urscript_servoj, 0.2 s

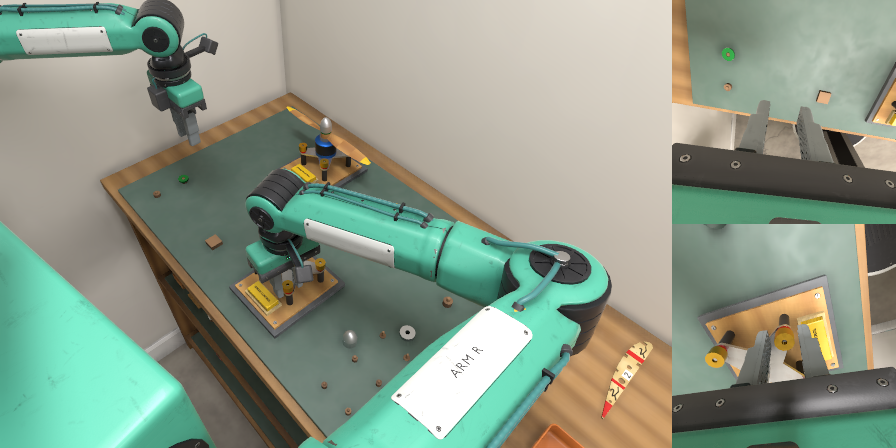R joints 87 14 -99 111 83 -82 -154, 436 40 88, 0 -1 -100, -95 31 0, 29. L joints 106 66 -102 113 96 -90 -143, 520 358 216, 0 0 -100, -15 -99 0, 29. Torso joints 680. Base. Camera 109 -305 769, 54 40 -74, 61 -79 1
servoj([1.5111, 0.2381, -1.7334, 1.9332, 1.4502, -1.4338, -2.6915]) # right
rq_move(189) # right
servoj([1.8441, 1.1560, -1.7758, 1.9689, 1.6839, -1.5690, -2.4952]) # left
rq_move(187) # left
set_torso([0.680])
set_base([0.000, 0.000, 0.0000])

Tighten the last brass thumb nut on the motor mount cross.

servoj([1.5100, 0.2418, -1.7336, 1.9364, 1.4473, -1.4312, -2.6984]) # right
